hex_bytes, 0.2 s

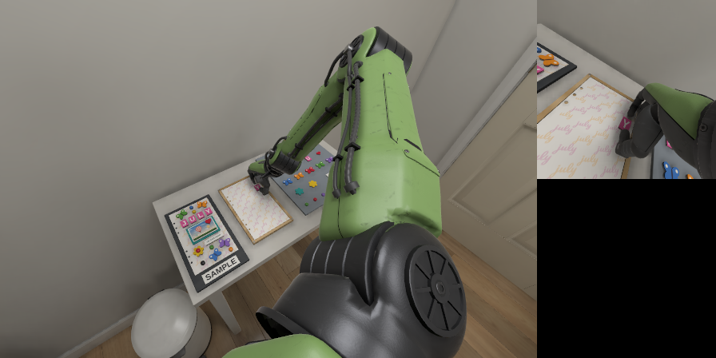R -35 606 501, -5 100 -7, -55 3 84, 16, tips 17 25 106, 17 68 108, 6 43 71, -10 41 62. Base. Head -51 48. Camera 608, 0 75 67, 100 0 0

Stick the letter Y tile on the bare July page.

80A7F67CC7D982E7E2D5580080080080080080080080480C8007FB813800800800800800
